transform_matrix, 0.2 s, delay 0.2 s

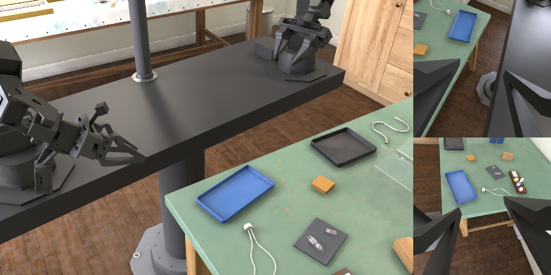R 375 -324 233, 36 73 -58, 92 -18 34, 55. L 247 191 222, 12 -73 -67, -99 -11 -6, 56. Camera 856 -525 650, -64 48 -60, 60 80 0
right matrix: -0.146 0.922 0.359 0.375 0.657 -0.180 0.732 -0.324 0.739 0.343 -0.580 0.233; gripper: 0.055
left matrix: 0.025 -0.992 0.124 0.247 -0.671 -0.108 -0.734 0.191 0.741 -0.065 -0.668 0.222; gripper: 0.056

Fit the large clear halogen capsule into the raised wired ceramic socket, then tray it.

right matrix: -0.338 0.889 0.310 0.402 0.734 0.043 0.678 -0.286 0.589 0.457 -0.667 0.209; gripper: 0.051
left matrix: -0.161 -0.986 0.041 0.255 -0.727 0.091 -0.680 0.190 0.667 -0.139 -0.732 0.207; gripper: 0.053
